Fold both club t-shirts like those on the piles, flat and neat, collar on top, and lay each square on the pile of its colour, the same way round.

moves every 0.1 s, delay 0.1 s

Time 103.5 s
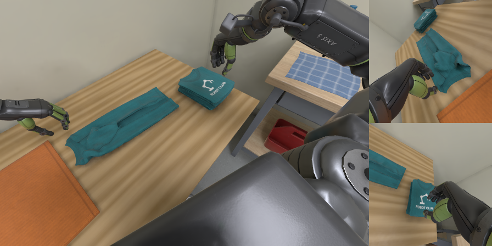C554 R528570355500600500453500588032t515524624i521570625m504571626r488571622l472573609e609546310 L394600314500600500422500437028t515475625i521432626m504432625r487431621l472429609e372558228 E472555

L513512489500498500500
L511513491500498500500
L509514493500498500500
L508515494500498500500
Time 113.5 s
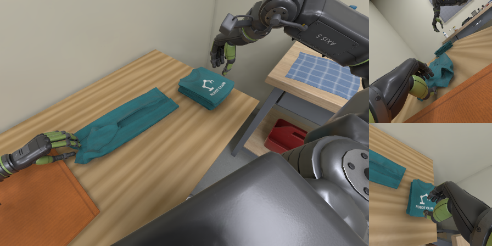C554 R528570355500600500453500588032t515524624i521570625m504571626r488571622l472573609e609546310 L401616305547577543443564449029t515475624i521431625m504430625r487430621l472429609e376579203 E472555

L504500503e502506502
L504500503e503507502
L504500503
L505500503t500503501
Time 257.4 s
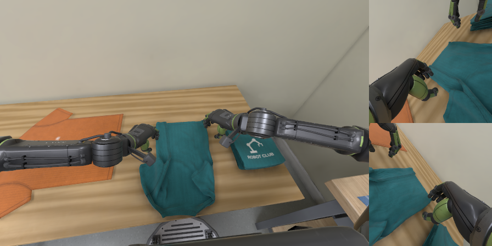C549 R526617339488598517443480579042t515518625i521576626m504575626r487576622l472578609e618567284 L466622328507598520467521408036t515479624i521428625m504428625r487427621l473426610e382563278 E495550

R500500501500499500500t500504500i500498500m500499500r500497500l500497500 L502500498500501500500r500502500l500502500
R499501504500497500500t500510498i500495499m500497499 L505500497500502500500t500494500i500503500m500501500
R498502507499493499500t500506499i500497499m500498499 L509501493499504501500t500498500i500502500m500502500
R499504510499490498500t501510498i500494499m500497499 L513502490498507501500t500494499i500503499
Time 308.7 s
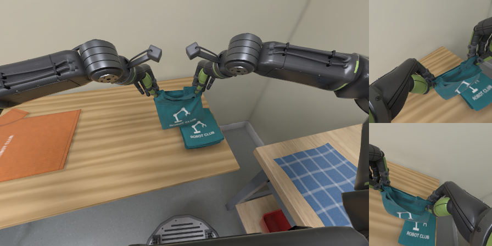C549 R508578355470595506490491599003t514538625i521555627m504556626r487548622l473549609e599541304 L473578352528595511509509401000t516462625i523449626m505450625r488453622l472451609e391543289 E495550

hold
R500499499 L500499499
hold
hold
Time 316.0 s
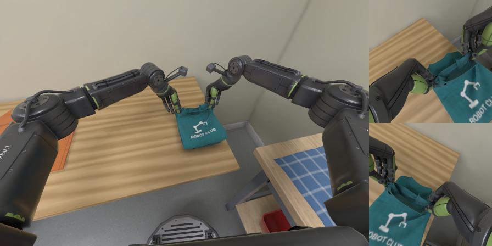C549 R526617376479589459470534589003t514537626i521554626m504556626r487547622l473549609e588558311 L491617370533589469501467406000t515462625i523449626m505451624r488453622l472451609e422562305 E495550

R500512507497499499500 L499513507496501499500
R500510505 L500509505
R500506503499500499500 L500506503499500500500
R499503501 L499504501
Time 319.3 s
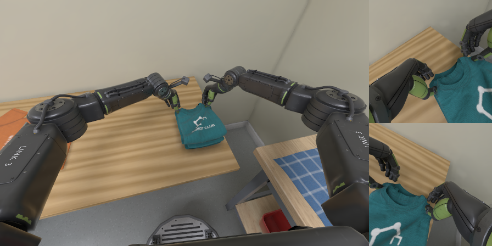C549 R524625387476595481476513596012t516537621i521563623m504566624r487565621l473567609e587562311 L489625382529595490506488401028t515475624i521431625m504432626r488431622l472429609e425564306 E495550

R497499512505500501500t499494501 L497500508504497501500
R497498510504499500500l500501500 L497499506503497501500
R498495506503500500500t500502500 L498495504503498500500
R499491502502500500500 L498490501
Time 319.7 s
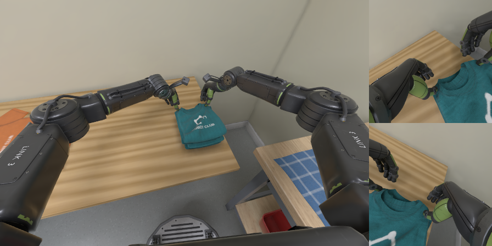C549 R523625393475596488475506597030t515523625i521568625m504568625r487569621l473570609e584563312 L488625386528596497511494401028t515475624i521431625m504432626r488431622l472429609e426565306 E495550

R500485501503500501500t500502500e501491502 L497485500502499500500
R500480502503500501500t500502500e502490501 L497481501503498501500e499490501
R501478503503500501500 L498479501504498501500e498488501
R500479502503500500500 L498479501503499500500e498489501
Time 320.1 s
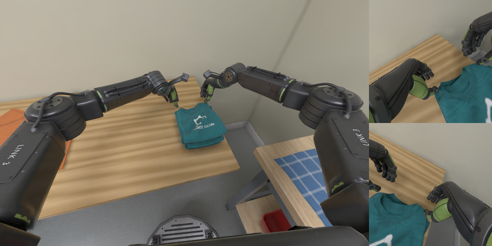C549 R523620395474596491475502597028t515525625i521568625m504568625r487569621l473571609e585560312 L487620387528596501513498401028t515475624i521431625m504432626r488431622l472429609e425562306 E495550

R499483501502500500500 L497483501502499500500
R499488501502500500500 L497488501502499500500
R500493500 L498493500
hold
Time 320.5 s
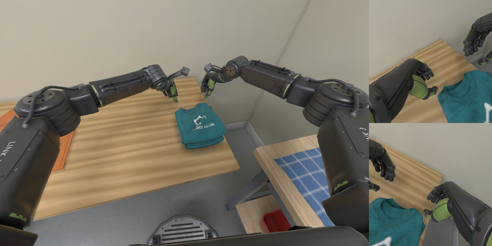C549 R523613396473596495475499597027t515526625i521568625m504568625r487569621l473571609e586558312 L486613389527596505515501401028t515475624i521431625m504432626r488431622l472429609e423559306 E495550

hold
L500499498
hold
R499498498 L501499496500500501500
R500497498 L502499493500501502500
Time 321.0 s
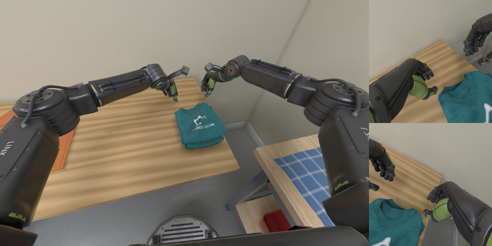C549 R523613396473596495475498597027t515526625i521568625m504568625r487569621l473571609e586557312 L486612389527596506515502401028t515475624i521431625m504432626r488431622l472429609e423558306 E495550

R500495497501499499500 L505499488500502504500
R500494495502499499500 L507501484499503507500
R501492494503498498500 L509502480499504508500
R502491493503498497500 L509503478499504508500
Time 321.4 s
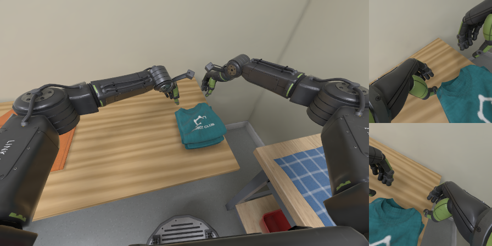C549 R524611395475597496474497597027t515526625i521568625m504568625r487569621l473571609e588557311 L489613383520598504511502401028t515475624i521431625m504432626r488431622l472429609e424557306 E495550

R502490493503498497500 L509504477500504508500
R501489492503497497500 L509506476500503508500e507497502
R501489492503497497500 L509510476499502509500e511497503
R502489492504497497500 L508514477499501508500e512500503
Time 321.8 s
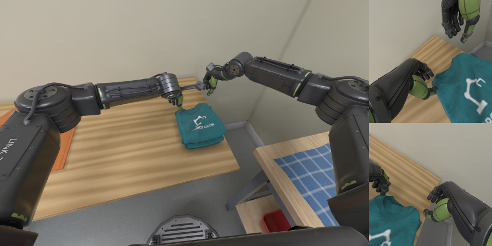C549 R525607393479598500470493595027t515526625i521568625m504568625r487569621l473571609e591554310 L493616374508600503506502400028t515475624i521431625m504432626r488431622l472429609e425556307 E495550

R502489492504497497500 L505518484499500506500
R501488492504497497500 L502517494
R501490492503498497500 L499515499500500501500
R501489492503498497500e505493497 L498510501
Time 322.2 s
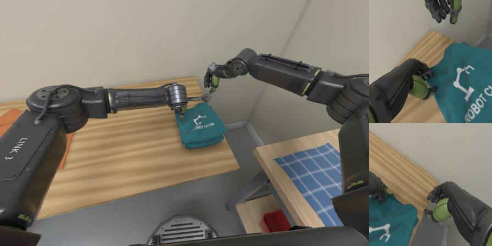C549 R526603390483598505466489593027t515526625i521568625m504568625r487569621l473571609e594552308 L494623369500600502506502400028t515475624i521431625m504432626r488431622l472429609e429557308 E495550

R502488492504497497500e505491497 L498504502
R502489492504497497500 L498501503
R502490493503497497500 L497502504m500499500
R502490493503497497500 L496502505t500498500
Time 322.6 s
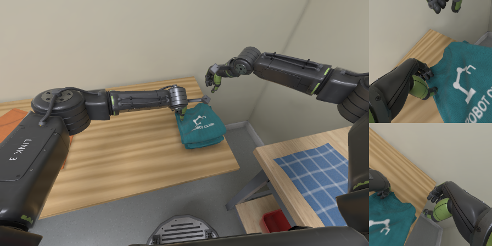C549 R528599387487599510462486591027t515526625i521568625m504568625r487569621l473571609e598549306 L494625371500600502506502400029t515476624i521432625m504433625r488431622l472429609e430559308 E495550

R501490493503497497500 L496501505
R501490494503498497500 L496501505
R501492495503498498500 L496501505t500495499
R500494495502498498500 L496501505m500498500
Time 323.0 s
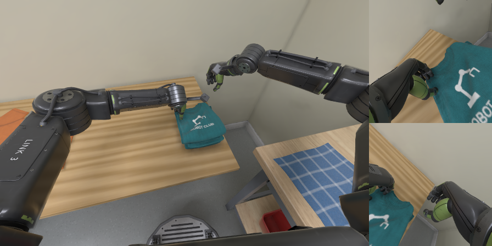C549 R529595385491599514458483589027t515526625i521568625m504568625r487569621l473571609e600547305 L493625373500600502506502400031t515478625i521432625m504432625r488431622l472429609e430559308 E495550

R500496497 L496501505t500494499
R499497498 L496501505m500498501
hold
R499498499 Lt500495499i500501500r500505500l500505500
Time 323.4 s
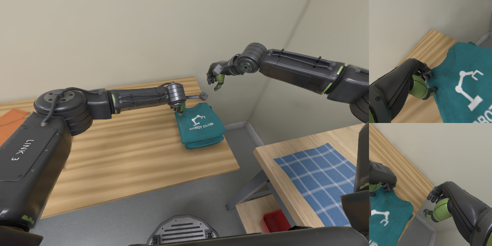C549 R529594384492599515456483588027t515526625i521568625m504568625r487569621l473571609e601546304 L492625375500600502506502400030t515476624i521432625m504431625r488431622l472429609e431559308 E495550

Lt500491498i500503499m500502499
Lt500490498i500504499
Lt500492498r500502500
Lt500496499l501501500
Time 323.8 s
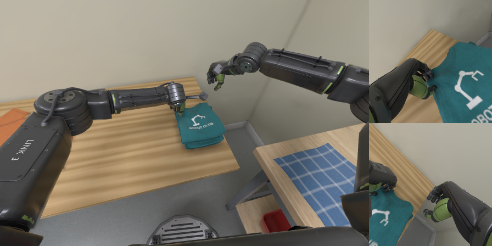C549 R529594384492599515456483588027t515526625i521568625m504568625r487569621l473571609e601546304 L492625375500600502506502400023t515471623i521435624m504432625r488436622l472434609e431559308 E495550

Lt500498500
Lt500500501i500499500
Li500499501r500501500l500501500
Lt500500501m500500501
L498498499t500501500l500502500
L498494499m500501500r500502500
L499486499i500501500m500502500l500502500
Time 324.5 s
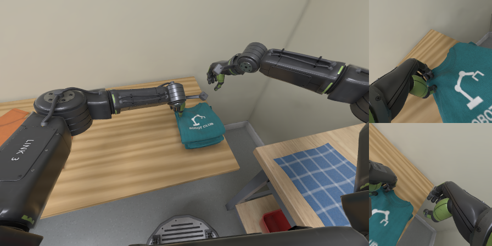C549 R529594384492599515456483588027t515526625i521568625m504568625r487569621l473571609e601546304 L492625375500600502506502400022t515471624i521434625m504432625r488437622l473435609e431559308 E495550

L499475499
L495467497501502500500
L488462493503504500500t500503500i500497500m500498500r500492500l500492500e480477497
L479463488504506500500
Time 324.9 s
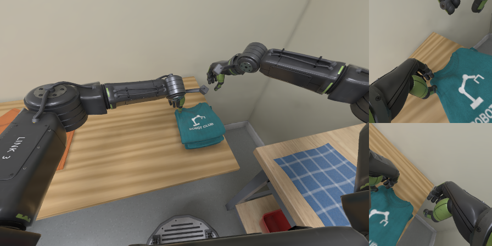C549 R529594384492599515456483588027t515526625i521568625m504568625r487569621l473571609e601546303 L492616374500600503505502400022t515471624i521435625m504434625r488439622l473437609e428555308 E495550

L472465484504507500500
L468470482503506500500
L467476482503506500500
L467481482503505500500
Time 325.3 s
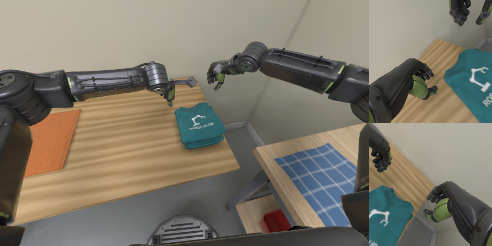C549 R529593384492599515456483588027t515526625i521568625m504568625r487569621l473571609e601546303 L481601369501600508496508400027t515474624i521432625m504432625r488431622l473429609e413546303 E495550

L465484482502505500500e462492477
L465487482502505500500e464491475
L466491483502504499500
L473495486
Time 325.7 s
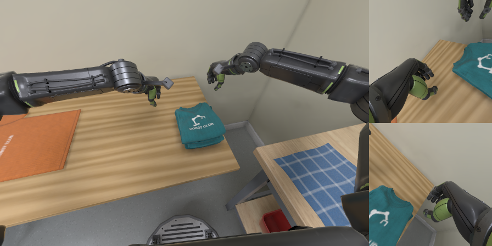C549 R529593384492599515456483588027t515526625i521568625m504568625r487569621l473571609e601546303 L467595361501599513488513402027t515474624i521432625m504432625r488431622l473429609e397542293 E495550

L482498490501502500500
R500499499 L491498494
L496499497
hold
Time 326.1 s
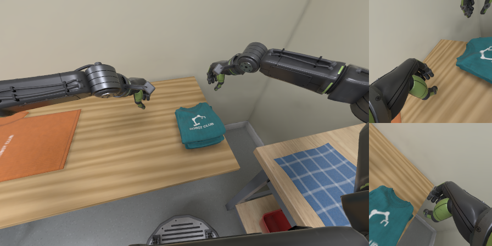C549 R530593384492599515456483588027t515526625i521568625m504568625r487569621l473571609e602546304 L459594357503599514485515402027t515474624i521432625m504432625r488431622l473429609e389543286 E495550

hold
hold
L500499499 E507500
E527498
E556496
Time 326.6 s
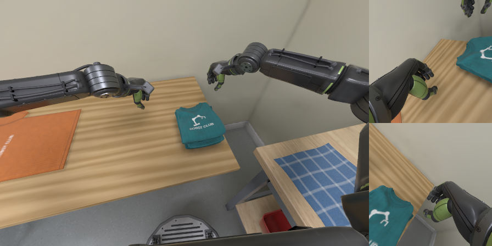C549 R530594384492599515457483589027t515526625i521568625m504568625r487569621l473571609e602546303 L459594357502599514485514402027t515474624i521432625m504432625r488431622l473429609e389543286 E495550

E589494
E618492
E640491
E652490
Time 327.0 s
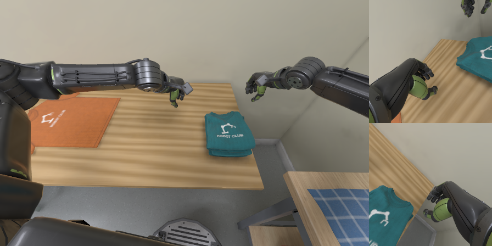C548 R577594366497599517487483598027t515526625i521568625m504568625r487569621l473571609e619547267 L501594363507599513455514412027t515474624i521432625m504432625r488431622l473429609e411543318 E514549

E653490
R499499499500500499500 E642491
E622492
E593494
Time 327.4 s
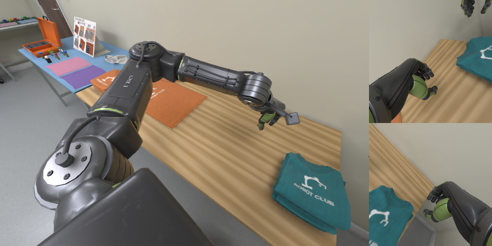C546 R643595292508599515548483586027t515526625i521568625m504568625r487569621l473571609e617548187 L580595335513599506411514457027t515474624i521432625m504432625r488431622l473429609e482544353 E551546

E558496
hold
hold
hold
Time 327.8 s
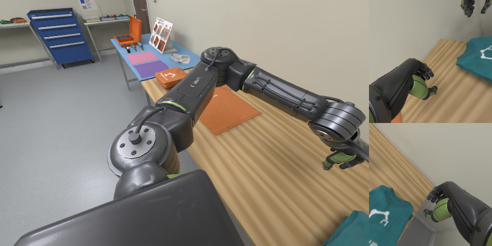C544 R655595243513599511573483566027t515526625i521568625m504568625r487569621l473571609e597548152 L609595304514599502402514488027t515474624i521432625m504432625r488431622l473429609e522545352 E569545

hold
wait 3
E489501
E465502
E432505
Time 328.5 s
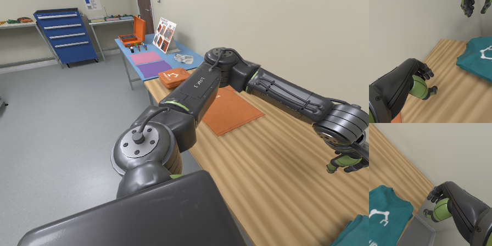C544 R655595242513599511573483566027t515526625i521568625m504568625r487569621l473571609e597548151 L610595303514599501402514488027t515474624i521432625m504432625r488431622l473429609e522545352 E569545

E399507
E372509
E355510
E350511
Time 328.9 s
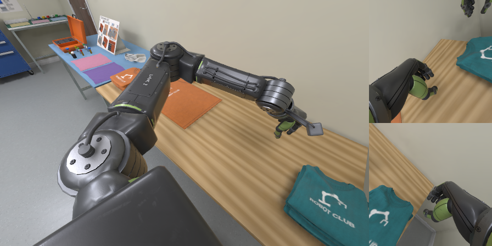C546 R640595298508599515545483588027t515526625i521568625m504568625r487569621l473571609e618547192 L576595338513599506413514454027t515474624i521432625m504432625r488431622l473429609e477544352 E548547

E356510
E374509
E402507
E437505
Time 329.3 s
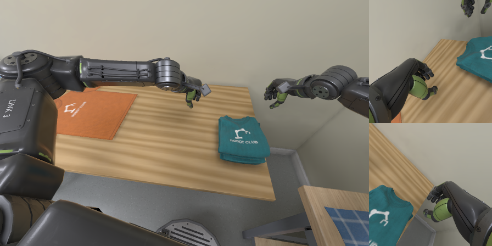C548 R574594368498599517485483597027t515526625i521568625m504568625r487569621l473571609e619547269 L498594363507599513456514411027t515474624i521432625m504432625r488431622l473429609e410543317 E513549

hold
hold
hold
hold
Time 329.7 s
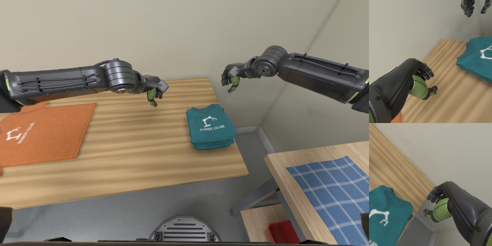C549 R543594381494599516464483592027t515526625i521568625m504568625r487569621l473571609e608546294 L470594360504599514476514404027t515474624i521432625m504432625r488431622l473429609e394543296 E500550

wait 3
B500502500
B501506501
B502512501
B504519502
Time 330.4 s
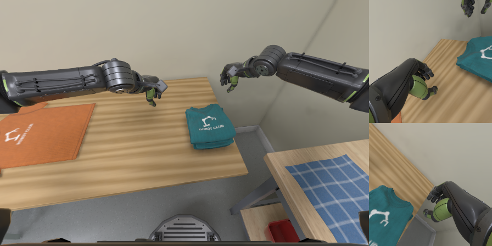C549 R543594381494598516464483592027t515526625i521568625m504568625r487569621l473571609e607546295 L469593360503599514477514404027t515474624i521432625m504432625r488431622l473429609e393543296 E500550

B505525503
B505530504
B506535504
B507540504
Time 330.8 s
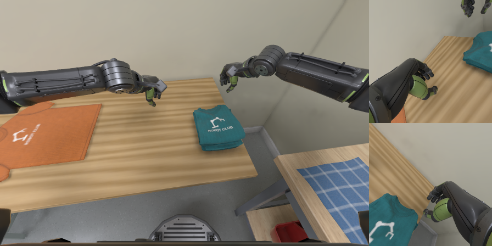C549 R542594381494599516464483592027t515526625i521568625m504568625r487569621l473571609e607546295 L469594360504599514477514404027t515474624i521432625m504432625r488431622l473429609e393543295 E500550

B508545505
B509549506
B510553506
B510556506
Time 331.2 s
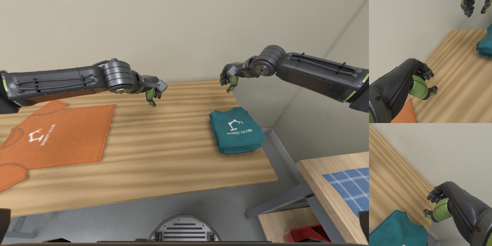C549 R542594381494598516464483592027t515526625i521568625m504568625r487569621l473571609e606546295 L469593360503599514477514404027t515474624i521432625m504432625r488431622l473429609e392543296 E500550

B510560507
B511564507
B512565507
B512567508
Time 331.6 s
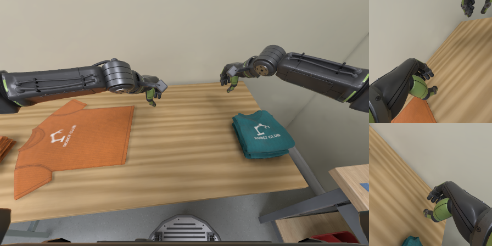C549 R543594381494599516464483592027t515526625i521568625m504568625r487569621l473571609e607546295 L469594360503599514477514404027t515474624i521432625m504432625r488431622l473429609e393543295 E500550

B512569508
B512569508
B512569508
B512569508
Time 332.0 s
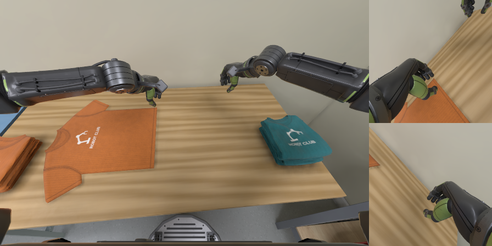C549 R543594381494599516464483592027t515526625i521568625m504568625r487569621l473571609e607546294 L470594360504599514477514404027t515474624i521432625m504432625r488431622l473429609e394543295 E500550

B512568508
B512567508
B511565507
B511563507
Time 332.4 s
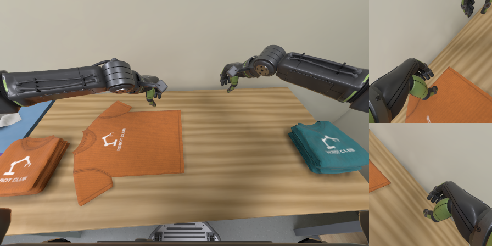C549 R543594381494599516464483592027t515526625i521568625m504568625r487569621l473571609e608546294 L470594360504599514477514404027t515474624i521432625m504432625r488431622l473429609e394543295 E500550

B511561507
B510558507
B509553506
B509549505
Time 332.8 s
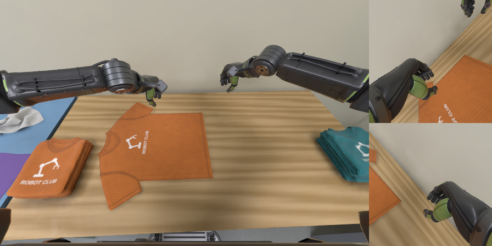C549 R543594381494599516464483592027t515526625i521568625m504568625r487569621l473571609e608546294 L470594360504599514477514404027t515474624i521432625m504432625r488431622l473429609e394543295 E500550

B508545505
B507540505
B506535504
B505530503
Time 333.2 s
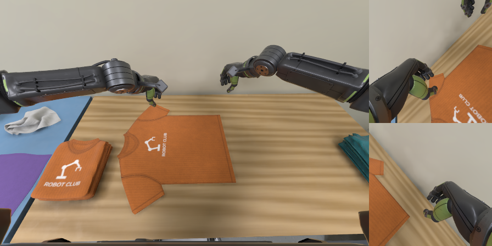C549 R543594381494599516464483592027t515526625i521568625m504568625r487569621l473571609e608546294 L470594360504599514477514404027t515474624i521432625m504432625r488431622l473429609e394543295 E500550

B504524503
B504518502
B503512501
B501507501
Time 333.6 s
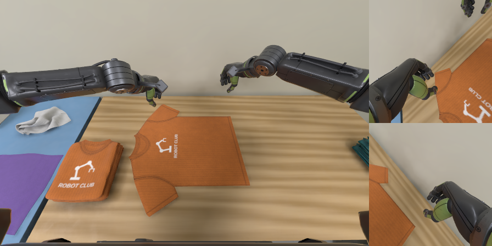C549 R543593381494599516464483592027t515526625i521568625m504568625r487569621l473571609e608546294 L470594360504599514477514404027t515474624i521432625m504432625r488431622l473429609e394543295 E500550

hold
hold
hold
hold
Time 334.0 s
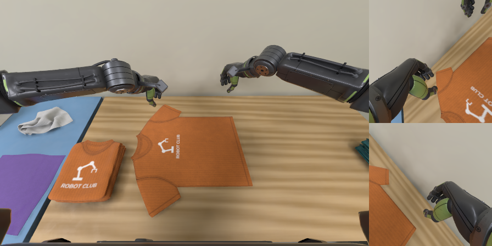C549 R543594381494599516464483592027t515526625i521568625m504568625r487569621l473571609e608546294 L470594360504599514477514404027t515474624i521432625m504432625r488431622l473429609e394543295 E500550

hold
hold
hold
hold
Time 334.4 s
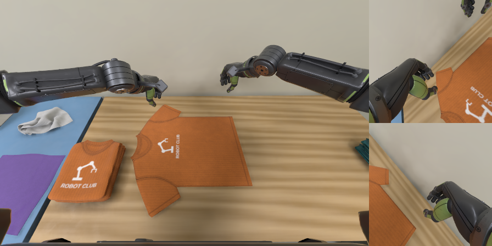C549 R543594381494599516464483592027t515526625i521568625m504568625r487569621l473571609e607546294 L470594360504599514477514404027t515474624i521432625m504432625r488431622l473429609e394543295 E500550

hold
R501500498500499500500t500496500i500504500m500504500r500504500l500504500 L499500499500501500500t500504500i500496500m500496500r500496500l500496500
R502503498500497500500 L497503500500503500500
R503506497500494500500t500496500 L495506501500507500500
R505509495499491499500 L493509501500510500500
